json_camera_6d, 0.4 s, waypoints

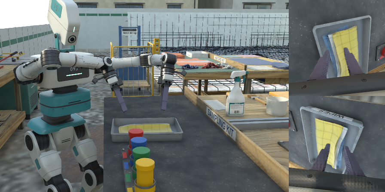R -101 68 1580, 40 91 -9, -6 12 99, 40. L 96 62 1590, -14 98 -12, 6 -11 -99, 41. Base. Camera 558, 0 -97 -24
{"right": {"position": [-0.101, 0.068, 1.580], "rotation": [-0.916, 0.388, -0.102, -0.060, 0.119, 0.991], "gripper": 0.040}, "left": {"position": [0.096, 0.062, 1.590], "rotation": [0.989, 0.144, 0.040, 0.056, -0.110, -0.992], "gripper": 0.041}, "base": [0.000, 0.000, 0.000]}

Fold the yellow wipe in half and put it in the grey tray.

{"right": {"position": [-0.105, 0.036, 1.583], "rotation": [-0.928, 0.367, -0.068, -0.062, 0.026, 0.998], "gripper": 0.059}, "left": {"position": [0.091, 0.029, 1.595], "rotation": [0.988, 0.146, 0.056, 0.058, -0.015, -0.998], "gripper": 0.063}, "base": [0.000, 0.000, 0.001]}
